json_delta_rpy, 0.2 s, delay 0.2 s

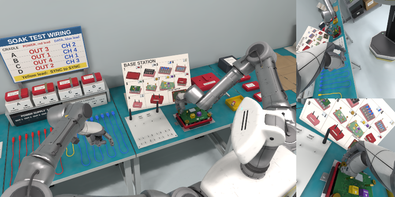R 642 -234 55, 1 2 -100, 94 -33 0, 14, tips 16 34 134, 26 65 135, 7 63 135, -11 46 60. L 512 322 231, 0 14 -99, -7 99 14, 0, tips 27 -85 102, 31 -119 131, 6 -44 70, -11 -41 63. Base. Camera -113 455 998, 65 -40 -65, -54 -84 -1

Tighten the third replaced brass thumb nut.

{"right": {"position": {"x": 0.1, "y": 0.3, "z": 0.3}, "rotation": {"roll": 0.1, "pitch": 0.0, "yaw": -23.1}, "grip": 0.00}, "left": {"position": {"x": 0.2, "y": 0.5, "z": -0.2}}}
